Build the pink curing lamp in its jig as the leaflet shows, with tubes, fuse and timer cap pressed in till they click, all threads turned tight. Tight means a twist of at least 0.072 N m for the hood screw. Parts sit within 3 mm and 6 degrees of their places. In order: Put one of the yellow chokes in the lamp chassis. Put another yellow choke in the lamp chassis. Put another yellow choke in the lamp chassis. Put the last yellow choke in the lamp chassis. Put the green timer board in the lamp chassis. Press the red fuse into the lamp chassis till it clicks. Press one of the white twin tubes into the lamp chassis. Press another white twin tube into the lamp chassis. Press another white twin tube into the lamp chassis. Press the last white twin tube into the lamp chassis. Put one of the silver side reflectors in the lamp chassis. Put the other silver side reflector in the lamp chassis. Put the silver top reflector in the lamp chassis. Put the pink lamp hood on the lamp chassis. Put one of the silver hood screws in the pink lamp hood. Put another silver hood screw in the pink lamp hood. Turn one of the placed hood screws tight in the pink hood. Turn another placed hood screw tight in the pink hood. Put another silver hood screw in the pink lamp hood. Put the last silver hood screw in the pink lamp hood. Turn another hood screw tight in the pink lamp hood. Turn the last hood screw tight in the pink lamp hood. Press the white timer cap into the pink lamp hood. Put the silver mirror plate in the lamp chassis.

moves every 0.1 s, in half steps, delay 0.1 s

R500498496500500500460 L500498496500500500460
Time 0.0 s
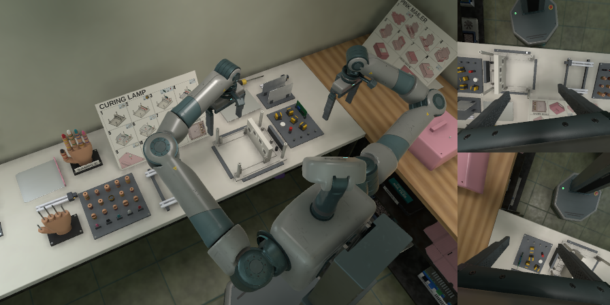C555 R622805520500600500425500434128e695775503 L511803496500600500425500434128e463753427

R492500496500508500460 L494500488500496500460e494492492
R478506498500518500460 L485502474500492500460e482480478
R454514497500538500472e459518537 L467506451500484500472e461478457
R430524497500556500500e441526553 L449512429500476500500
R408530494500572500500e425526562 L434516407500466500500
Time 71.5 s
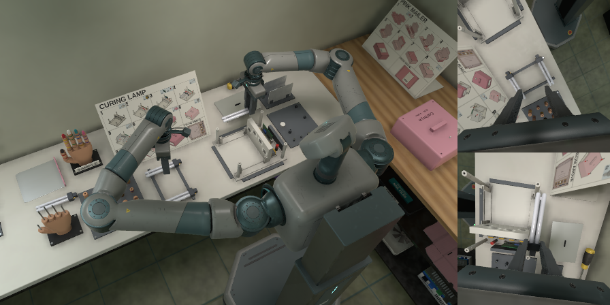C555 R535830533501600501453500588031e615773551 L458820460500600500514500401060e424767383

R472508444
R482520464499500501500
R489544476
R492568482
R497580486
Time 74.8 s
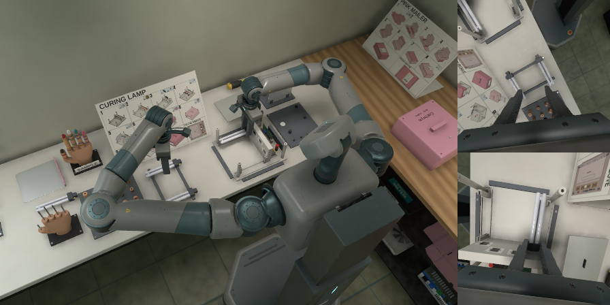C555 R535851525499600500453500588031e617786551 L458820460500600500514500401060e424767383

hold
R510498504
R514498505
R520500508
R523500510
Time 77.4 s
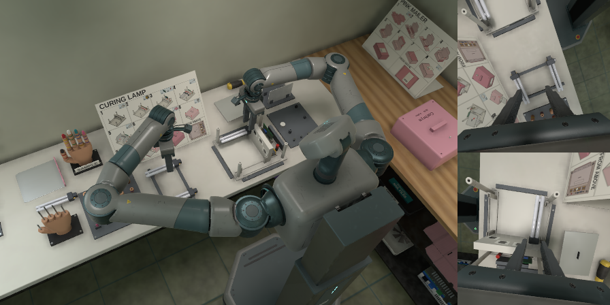C555 R539836526500600501454499589051e620777552 L458837474501600499533499405063e424772397

R613458528499518499500 L512584579501470501500e509530579
R633468533499522499500 L509564560501476501500
R641472533499522499500e640486496 L506544541501484501500
R644474532500522500500e651486487 L502524521
R647474532500522500500
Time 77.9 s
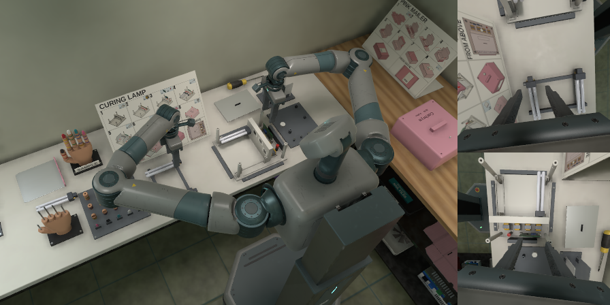C555 R566829534500600500468500595060e648773552 L460850487500600499548499412063e425776410

R647474535500524500500 L501500501
R647474535499524499500
R647476535500524497500
R644476533500522497500
R631478529500520497500
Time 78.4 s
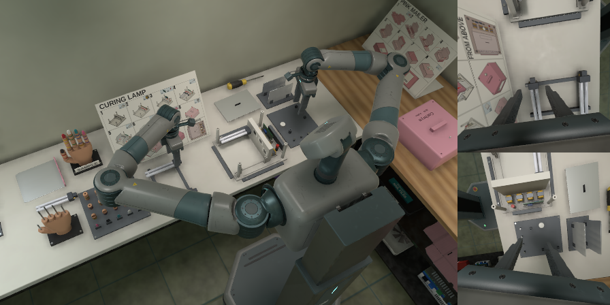C555 R598823541499600500485500599060e681773543 L460851487500600500548500412063e425777410

R614478527500518497500e603498445
R587484521499514499500e575494455
R560488515501510499500e548494468
R533494506e522502485
R514496502501502499500e507502495
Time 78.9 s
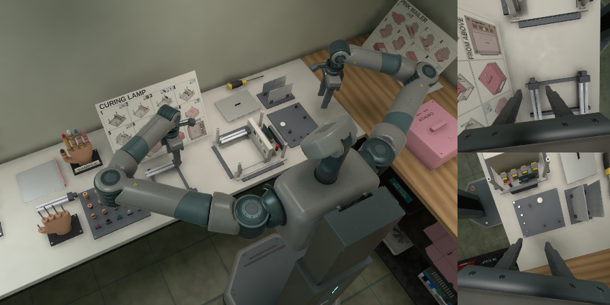C555 R615820546500600500495500600060e698772533 L460851487500600500548500412063e425777410

hold
R501498499
hold
hold
hold
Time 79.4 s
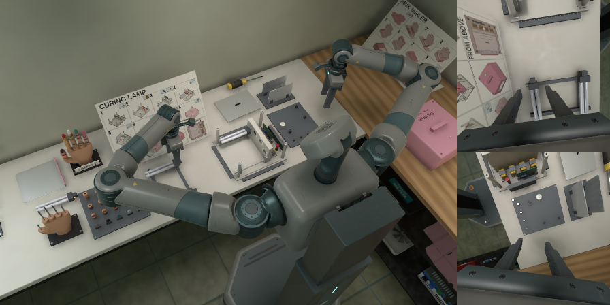C555 R617820546500600500495500600060e698772533 L460851487500600500548500412063e425777410

R497498497
hold
hold
R500498497
hold
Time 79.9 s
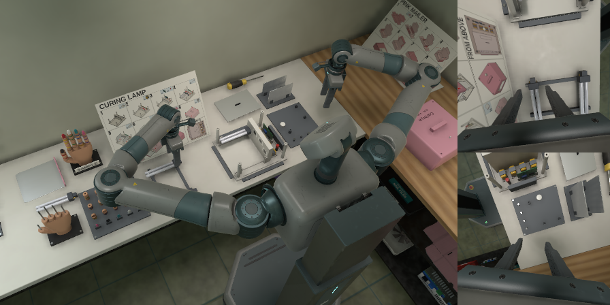C555 R616820546500600500495500600060e698772533 L460851487500600500548500412063e425777410

hold
hold
L501516499500500500485
L501532499
L501542499
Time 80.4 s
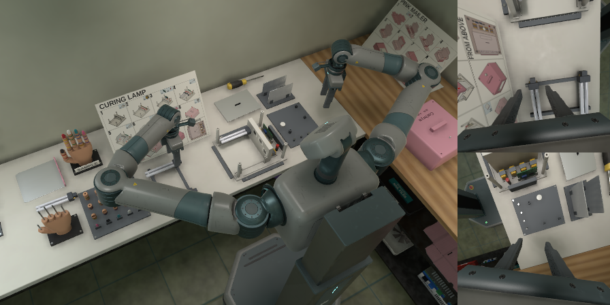C555 R616820546500600500495500600060e698772533 L460853487500600500548500412048e425778410

L500542500
L501536499
L500532497
L500520497
hold
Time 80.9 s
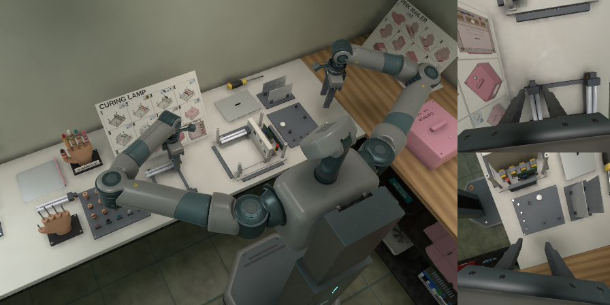C555 R616820546500600500495500600060e698772533 L460861488500600500548500412048e425782411

hold
hold
L501498499500502500460
L501498499500502500460
L501500499500500500469
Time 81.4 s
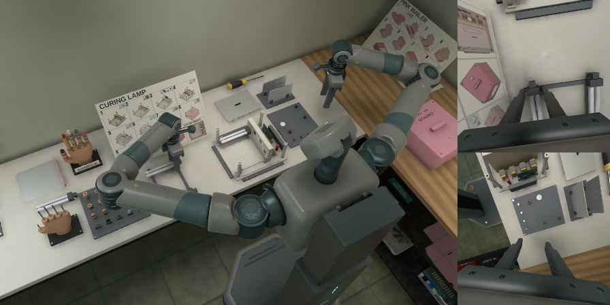C555 R616820546500600500495500600060e698772533 L460861487500600500547500412031e425782411

hold
hold
hold
hold
L500482497
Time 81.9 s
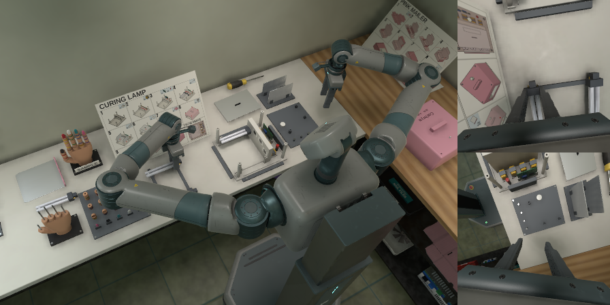C555 R616820546500600500495500600060e698772533 L460861487500600500548500412031e425782411

L501464499
L509452502
L521452506e503476517
L546460515e508476535
L572466523
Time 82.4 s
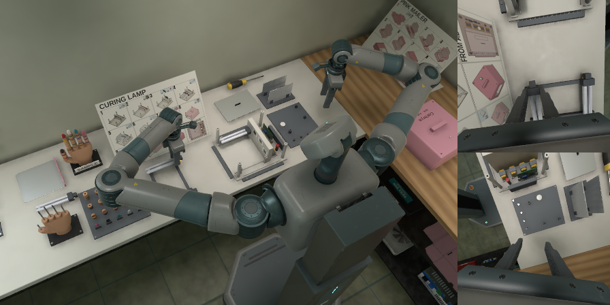C555 R616820546500600500495500600060e698772533 L463853489500600500548500412031e426778413

L600468533
L618464541
L629462543
L635462543e547476611
L636464544
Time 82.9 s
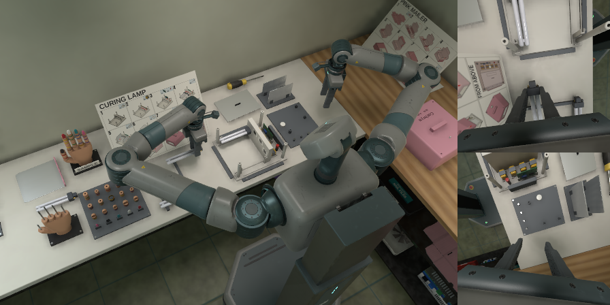C555 R616820546500600500495500600060e698772533 L491845498500600499548500412031e433774433

L636470544
L636478544
L636486544
L632490543e586488607
L625494539e586490596
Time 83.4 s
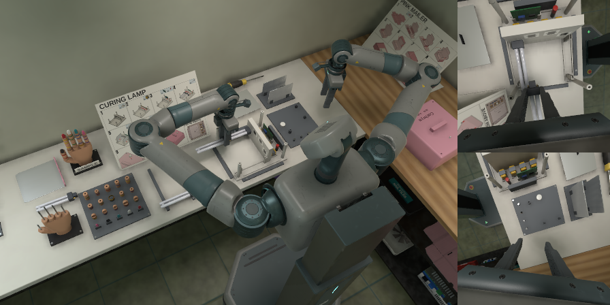C555 R616820546500600500495500600060e698772533 L520842508499600499548499412031e449771458

L603498533e574496576
L580504525
L553514519
L534520513
L519516506
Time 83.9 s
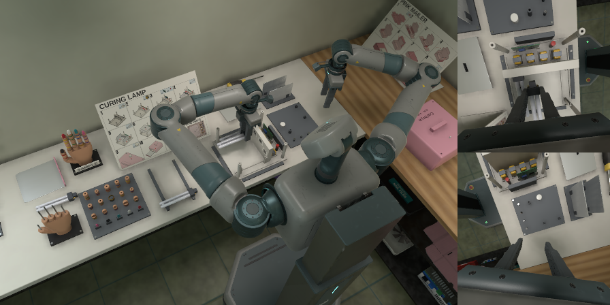C555 R616820546500600500495500600060e698772533 L535844514500600499548499412031e461771471

L509508502
hold
hold
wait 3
L497498494
hold
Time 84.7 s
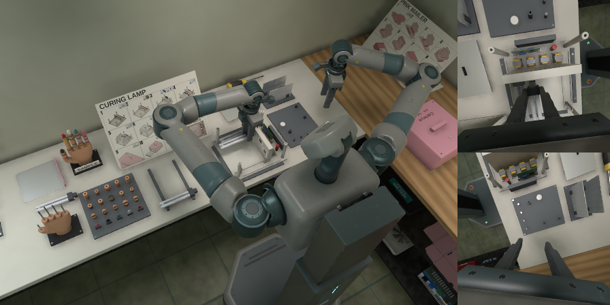C555 R616820546500600500495500600060e698772533 L535845514500600500548500412031e462772471

hold
hold
hold
L500498500
L506498503
L509498505
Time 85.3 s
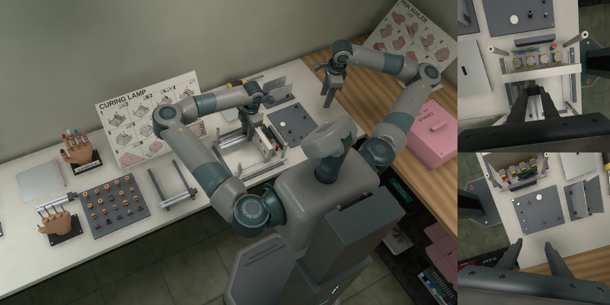C555 R616820546500600500495500600060e698772533 L535845514500600499548500412031e462772471

L512498505
L512498505
L513498504
L511498502
L512498505
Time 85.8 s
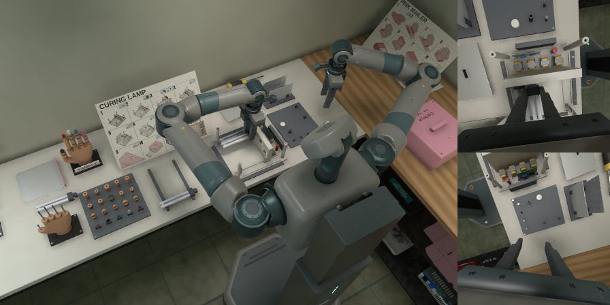C555 R616820546500600500495500600060e698772533 L538845515500600499548499412031e465772473

L497498497
hold
hold
hold
hold
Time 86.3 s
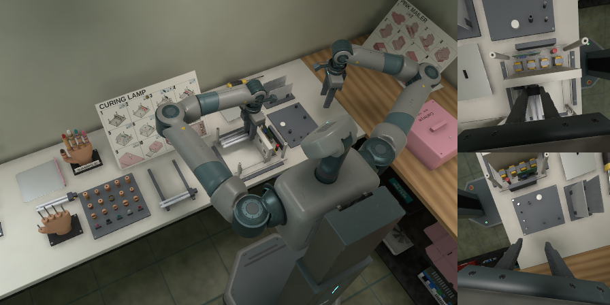C555 R616820546500600500495500600060e698772533 L538845515500600500548500412031e464772473

hold
hold
L501498499
L504498501
L509498502
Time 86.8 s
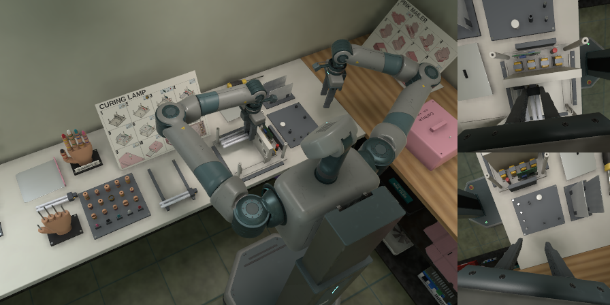C555 R616820546500600500495500600060e698772533 L538845515500600499548499412031e465772473

L510498504
hold
L503498500
hold
hold
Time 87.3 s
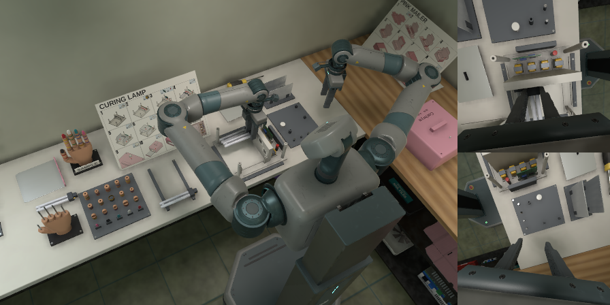C555 R616820546500600500495500600060e698772533 L539845516500600499548500412031e466772474

hold
L501500499
L504500501
L510502504501500501500
L513502507
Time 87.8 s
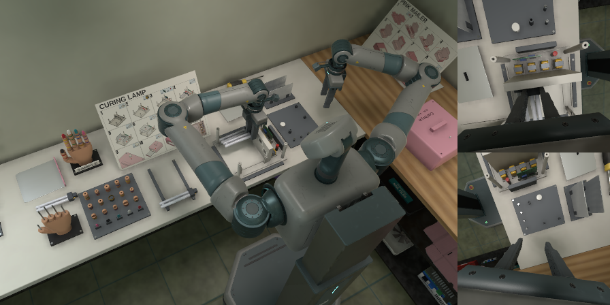C555 R616820546500600500495500600060e698772533 L540845517500600500548500412031e466772475

L516502506
L519504509
L523506510
hold
hold
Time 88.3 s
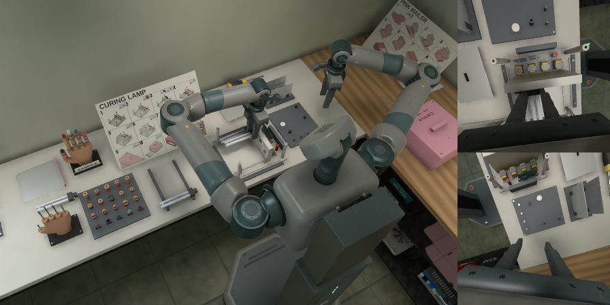C555 R615820545500600500495500600060e697772533 L541845517498600499548500412031e469772476

hold
hold
hold
L510504504
L503502500503500494510
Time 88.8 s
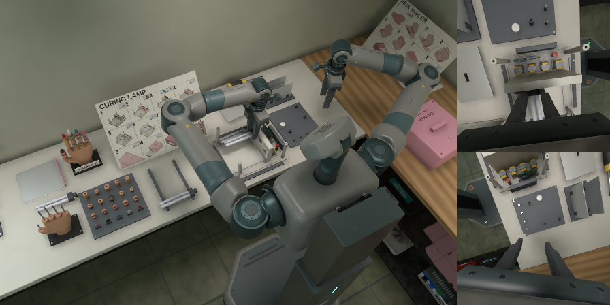C555 R616820545500600500495500600060e698772533 L541845517498600499548500412031e469772477

L500500500503500494506
hold
hold
L500498497
hold
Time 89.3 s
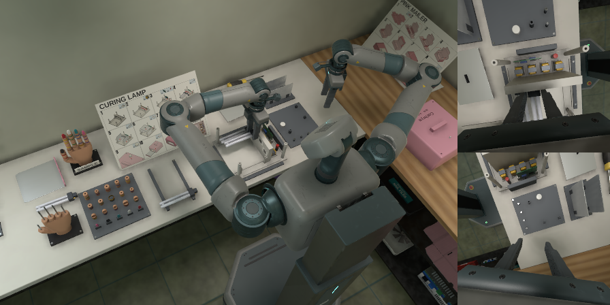C555 R617820546500600500495500600060e698772533 L541845517500600500547500412037e467772476

hold
hold
hold
hold
hold
L499480499
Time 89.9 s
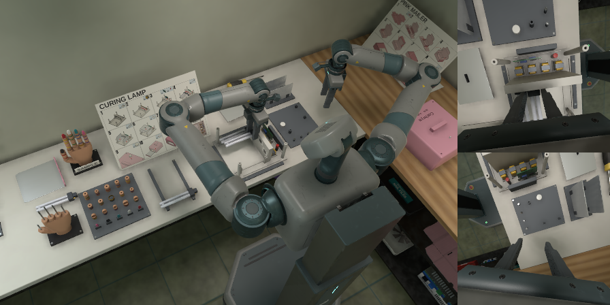C555 R616820546500600500495500600060e698772533 L541845517500600500548500412037e467772475

L497462497
L497446494
L492444488
L481456477
L466470463500500500525
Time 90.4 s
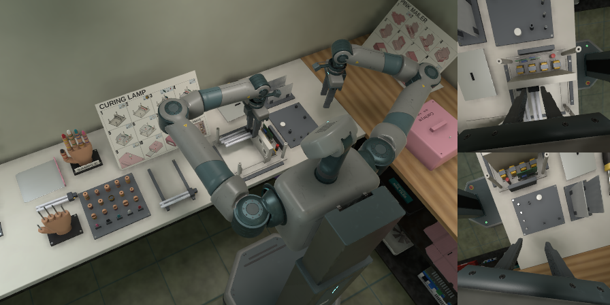C555 R616820546500600500495500600060e698772533 L540836516500600500548500412037e466767474

L447486443
L428498425
L413506409
L405510399e411506404
L401510395
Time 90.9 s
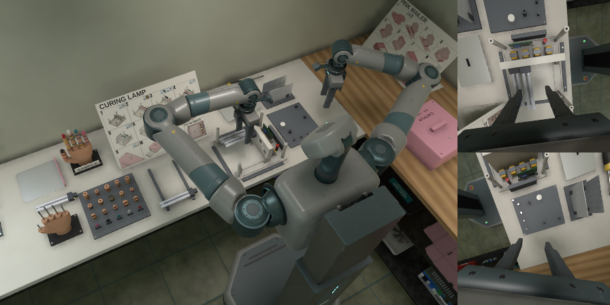C555 R616820546500600500495500600060e698772533 L524835500500600501548500412062e450767459

L400510394
L398510392
L398512392
L400516394e431514354
L402524393
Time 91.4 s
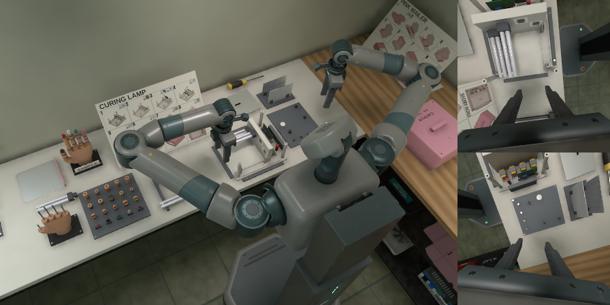C555 R616820546500600500495500600060e698772533 L505837480500600501548501412062e432770430

L407536398
L410546403
L419550414
L431548425
L447536443
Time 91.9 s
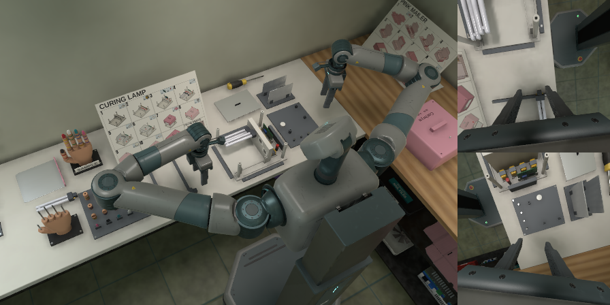C555 R616820546500600500495500600060e698773533 L484847458501600500548500412062e424777398

L463526460e498510438
L481514477
hold
hold
L500498500
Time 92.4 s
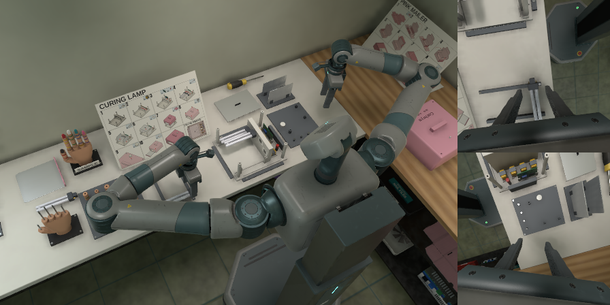C555 R616820546500600500495500600060e698772533 L479851453500600500548500412062e423779389

hold
L500500500500500500486
L500514500
L500530500
L500540500
L500542500
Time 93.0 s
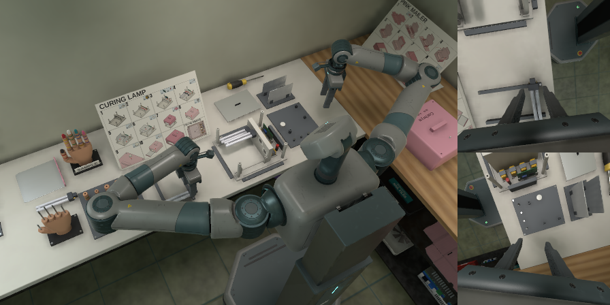C555 R616820546500600500495500600060e698772533 L479855453500600500548500412048e423781389

L501538499
L501532499
L501520499
hold
hold
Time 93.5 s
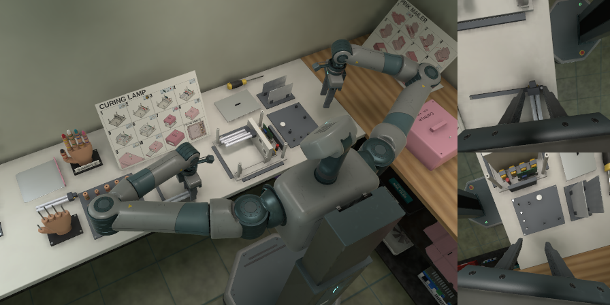C555 R616820546500600500495500600060e698772533 L479861453500600500548500412048e423784390

hold
L500498497501500501460
L500498497501500501460
L500498497501500501466
L501498499500500500500
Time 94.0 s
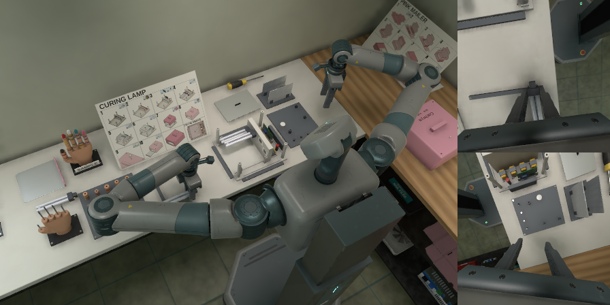C555 R616820546500600500495500600060e698772533 L479861453500600500548501412031e423784390

hold
hold
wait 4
L501500501
hold
hold
